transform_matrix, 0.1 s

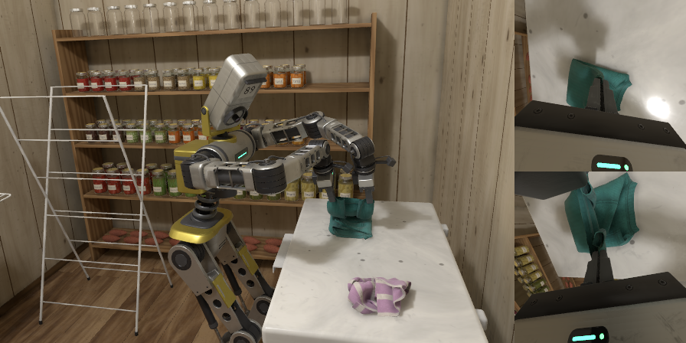R 430 36 975, 14 36 -92, 13 -93 -34, 2. L 556 54 976, 9 32 -94, 14 -94 -30, 3. Base. Camera 724 -1401 1535, -35 89 -30, 93 36 -4
right matrix: 0.981 0.132 0.143 0.430 0.073 -0.932 0.356 0.036 0.180 -0.339 -0.924 0.975; gripper: 0.002
left matrix: 0.986 0.138 0.094 0.556 0.102 -0.942 0.319 0.054 0.132 -0.305 -0.943 0.976; gripper: 0.003
base: 0.000 0.000 0.000

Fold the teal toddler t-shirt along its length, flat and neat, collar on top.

right matrix: 0.981 0.131 0.143 0.431 0.073 -0.932 0.356 0.035 0.179 -0.339 -0.924 0.974; gripper: 0.000
left matrix: 0.986 0.138 0.096 0.557 0.101 -0.942 0.320 0.053 0.134 -0.306 -0.943 0.975; gripper: 0.004
